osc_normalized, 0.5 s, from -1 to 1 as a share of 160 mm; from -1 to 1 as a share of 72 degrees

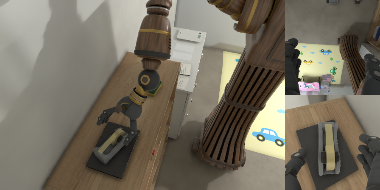R 650 -601 123, 57 -38 -73, -35 -91 20, 103, tips 0 -61 145, 23 60 147, 0 60 147, -23 60 147. L 440 369 348, 1 1 -100, -1 -100 -1, 126, tips 0 76 145, 23 -74 147, 0 -74 147, -23 -74 147. Camera 983 -375 786, -61 -21 -76, -32 95 -1

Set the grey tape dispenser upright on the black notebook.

[-0.105, 0.022, 0.455, -0.001, 0.003, -0.001, -0.67, 0.000, 0.000, 0.000, 0.000, 0.000, 0.000, 0.000, 0.000, 0.000, 0.000, 0.000, 0.000, 0.000, 0.000, 0.000, 0.000, 0.000, 0.000, -1.00, 0.000, 0.000, 0.000, 0.000, 0.000, 0.000, 0.000, 0.000, 0.000, 0.000, 0.000, 0.000]
